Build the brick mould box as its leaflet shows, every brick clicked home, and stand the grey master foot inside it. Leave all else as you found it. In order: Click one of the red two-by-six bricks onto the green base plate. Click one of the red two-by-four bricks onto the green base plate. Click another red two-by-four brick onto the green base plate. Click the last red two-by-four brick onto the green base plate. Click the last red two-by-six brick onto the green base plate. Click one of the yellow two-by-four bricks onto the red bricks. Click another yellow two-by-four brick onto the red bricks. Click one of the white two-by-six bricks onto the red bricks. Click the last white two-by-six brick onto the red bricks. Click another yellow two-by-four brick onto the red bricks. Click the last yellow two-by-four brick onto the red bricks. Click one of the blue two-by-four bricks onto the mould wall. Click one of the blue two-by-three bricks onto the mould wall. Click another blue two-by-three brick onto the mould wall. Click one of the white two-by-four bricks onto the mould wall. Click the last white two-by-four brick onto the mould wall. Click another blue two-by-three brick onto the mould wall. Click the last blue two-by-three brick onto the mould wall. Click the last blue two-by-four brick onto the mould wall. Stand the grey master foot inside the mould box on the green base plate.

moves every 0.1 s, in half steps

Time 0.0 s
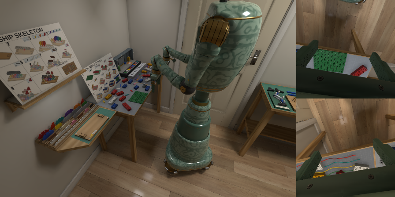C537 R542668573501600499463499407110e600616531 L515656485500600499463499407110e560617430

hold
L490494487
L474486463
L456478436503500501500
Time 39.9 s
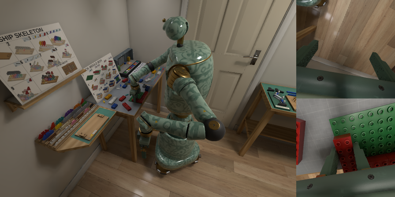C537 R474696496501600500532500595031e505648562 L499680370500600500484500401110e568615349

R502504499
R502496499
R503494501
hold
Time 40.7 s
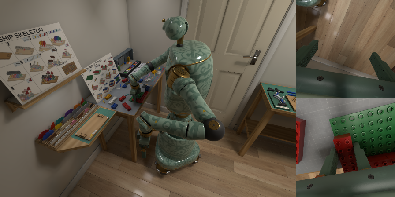C537 R474695496501600499533500594041e504647563 L499680370500600500484500401110e568615349

R500498500
hold
R500496500
R496478500
R488460503501496502500
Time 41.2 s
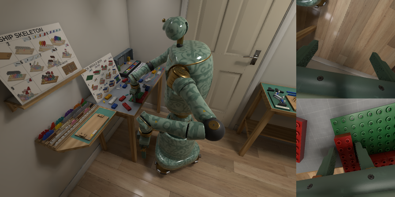C537 R474693496501600499533500594041e503646563 L499680370500600500484500401110e568615349

R475458508501476502500e483480499
R466464509500454500505e485486495
R459474510500442500500e488490491
R459484510500440500500e494494490
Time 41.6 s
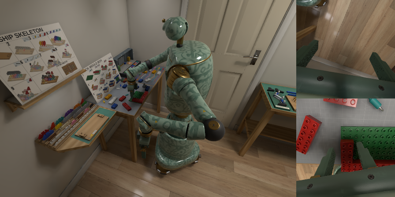C537 R467686498500600500503500600046e500642562 L499680370500600500484500401110e568615349

R462492511500440500500e496500486
R464496510501440502500
R461498509501438502500
R461500509500438500500
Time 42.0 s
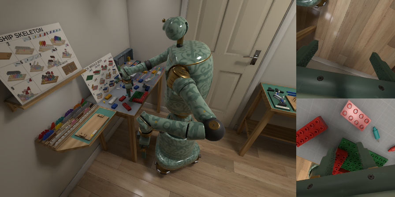C537 R459684500500600500464500593046e499642559 L499680370500600500484500401110e568615349

R461502509500438500500
R460504512501440502500
R460508512499444503500
R462512511498450501500
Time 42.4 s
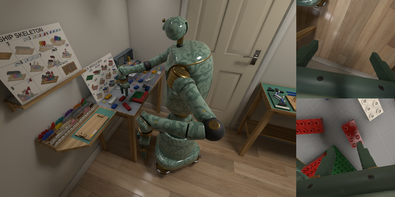C537 R449686502500600500423500563046e498642555 L499680370500600500484500401110e568615349

R472516507500464500500
R483516503501478502500
R494512501
hold
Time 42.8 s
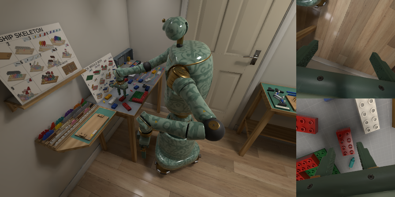C537 R445689503500600500412500547046e498643552 L499680370500600500484500401110e568615349

hold
hold
hold
R500506500
R499516498
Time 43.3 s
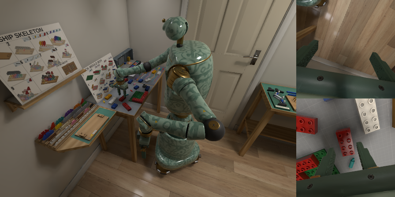C537 R445689503500600500412500548046e498643552 L499680370500600500484500401110e568615349

R500526496
R501530497
R499526498
R500516500
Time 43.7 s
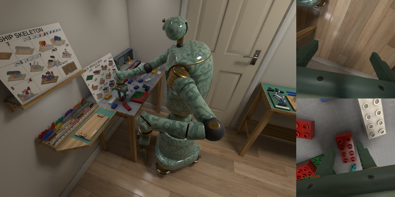C537 R445696503500600500412500548046e499645550 L499680370500600500484500401110e568615349

R500506500
hold
hold
R500500500500500500460
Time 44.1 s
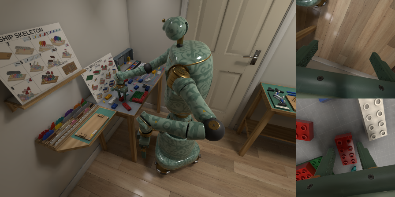C537 R445697503500600500412500548046e499645550 L499680370500600500484500401110e568615349

R501500502500500500460
R503498501500500500462
hold
R500500500
hold
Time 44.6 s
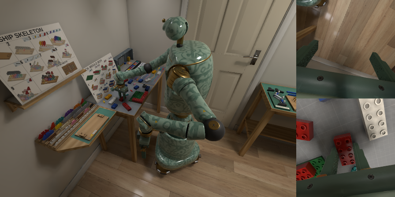C537 R445697503500600500412500548031e500645550 L499680370500600500484500401110e568615349

hold
R505476501e500500504
R513454506500504500500
R532446518500524500500
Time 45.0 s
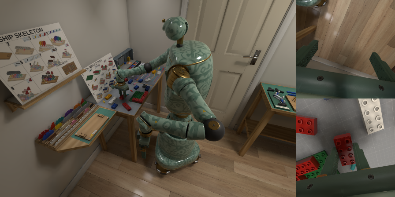C537 R446692503500600500413500549031e499645552 L499680370500600500484500401110e568615349

R550446529500544500500
R557460534499556498500
R560476534501560497500
R556488532501562497500
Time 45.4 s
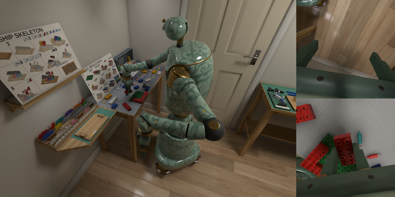C537 R459683511499600500442499581031e502643566 L499680370500600500484500401110e568615349

R556494532499564498500
R555498530499562498500
R555502530499562498500
R556504532499562498500e528494546
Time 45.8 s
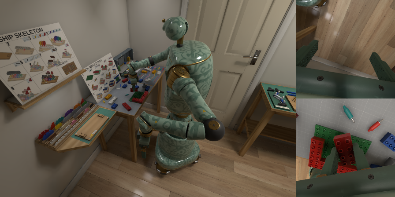C537 R470682518499600500486500599031e507640578 L499680370500600500484500401110e568615349

R559504533501562497500e532496546
R559506533501558497500
R556512532499552498500
R545518525499536498500
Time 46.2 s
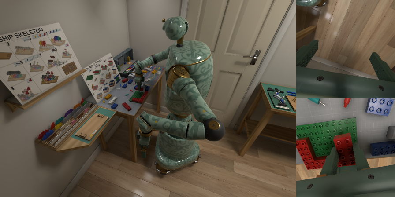C537 R482684525499600500527500596031e515640588 L499680370500600500484500401110e568615349

R529520518502522499500
R514514508
R504504502500502500500
hold
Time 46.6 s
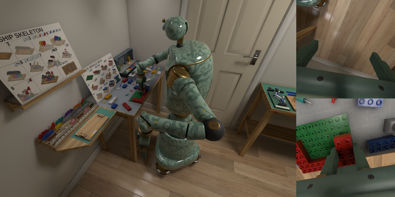C537 R485687526500600500533500594031e518640590 L499680370500600500484500401110e568615349

hold
R498508501499500498500
R496518505
R499526503
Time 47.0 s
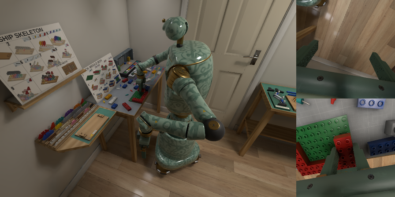C537 R484690527501600500533500594031e519642590 L499680370500600500484500401110e568615349

R503530501
R502524499
R502514499
R502508499
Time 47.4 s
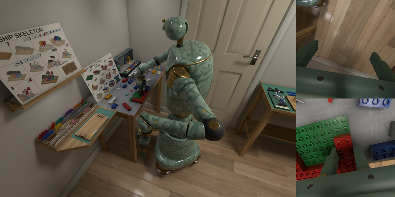C537 R485694527500600500533500594031e521645589 L499680370500600500484500401110e568615349

R502506499
R502510499
R501518502
R501522502
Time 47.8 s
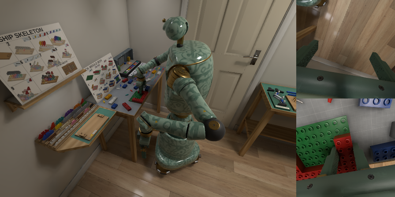C537 R485695526500600500533500594031e522645589 L499680370500600500484500401110e568615349

R501524502
hold
hold
R503508501
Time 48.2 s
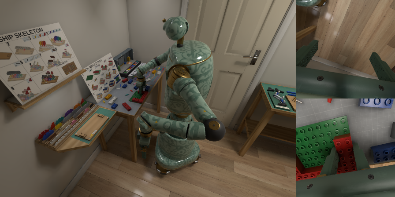C537 R485696526500600500533500594031e522646589 L499680370500600500484500401110e568615349

R503500501
R503498501
hold
R500496500
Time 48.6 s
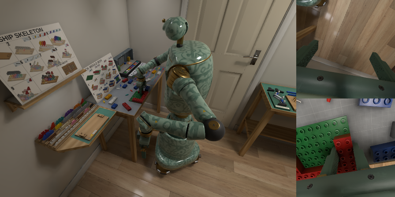C537 R485696527500600500533500594031e522645589 L499680370500600500484500401110e568615349

hold
hold
hold
R500500500498500501510
hold
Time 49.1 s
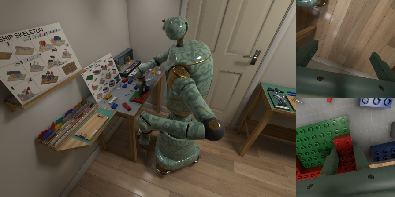C537 R485695527500600500533500594038e522645589 L499680370500600500484500401110e568615349

hold
hold
R501492502
R496468505e491486505
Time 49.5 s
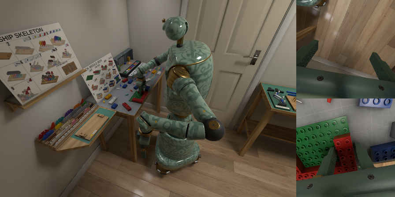C537 R485695527500600499533501594041e522645590 L499680370500600500484500401110e568615349

R489450513503510501500e485474509
R479452527502536499500
R469466537500556500537
R465480544500564500500
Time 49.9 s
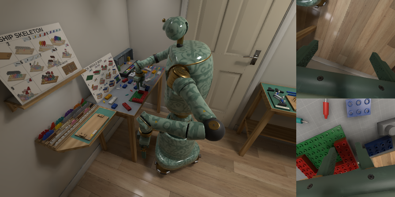C537 R481686531500600500550500587041e519638593 L499680370500600500484500401110e568615349

R467490543500566500500
R470496539500566500500
R470500536500566500500
R470500536500566500500
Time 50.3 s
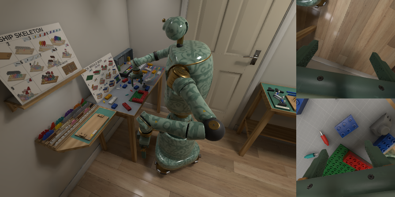C537 R473684541500600500589500546078e520634596 L499680370500600500484500401110e568615349

R472498535500564500500
R474498534501566502500e503496505
R474500531501566502500
R474500531498566501500
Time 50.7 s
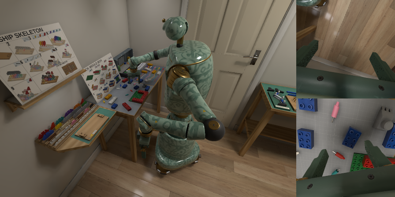C537 R468684547500600500600500503078e520632598 L499680370500600500484500401110e568615349

R474500531498564501500
R474500531500564500500
R474498531500566500500
R474498531500566500500
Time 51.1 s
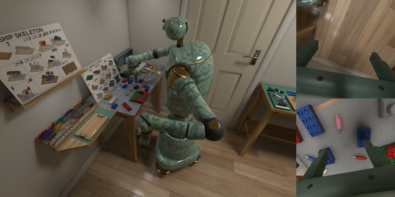C537 R462684555500600500589500454078e519630599 L499680370500600500484500401110e568615349

R476498530500564500500
R474498531501564502500
R475500533501566502500
R474500534500566500500
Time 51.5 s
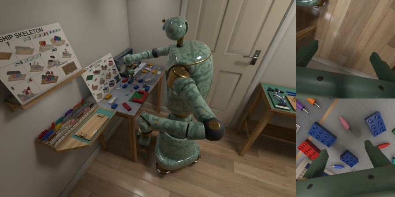C537 R455684562500600500550500414078e518627599 L499680370500600500484500401110e568615349

R472500535500566500500
R471498533500566500500
R470498536500566500500
R470500539500564500500
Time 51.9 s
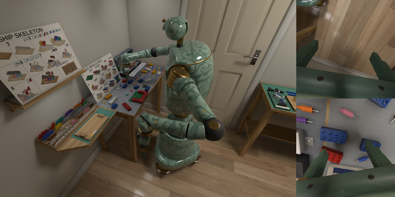C537 R449684570501600500501500400078e516625598 L499680370500600500484500401110e568615349

R468502540501564502500
R466506541501562502500
R470512539501554502500
R478518529501538502500
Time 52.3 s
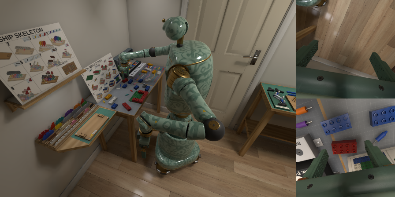C537 R441686579501600500457500410078e512625595 L499680370500600500484500401110e568615349

R487518517501522502500
R496510505
R500502500
R500500500500500500500
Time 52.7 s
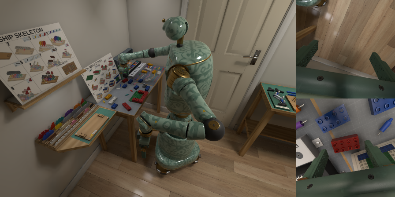C537 R440689581500600500448500415078e511625594 L499680370500600500484500401110e568615349

hold
hold
R502506499
R502516499
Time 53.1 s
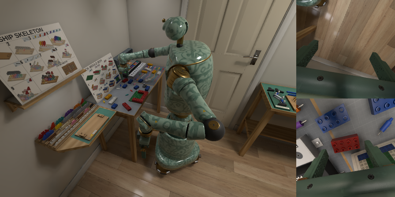C537 R440690581500600500448500415078e511626594 L499680370500600500484500401110e568615349

R500528500
R500534500
R501526502
R500514500
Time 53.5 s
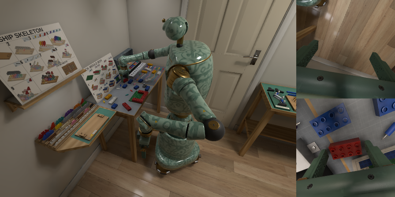C537 R440696581500600500448500415078e510628592 L499680370500600500484500401110e568615349

R502508499
hold
hold
R500498500500500500460
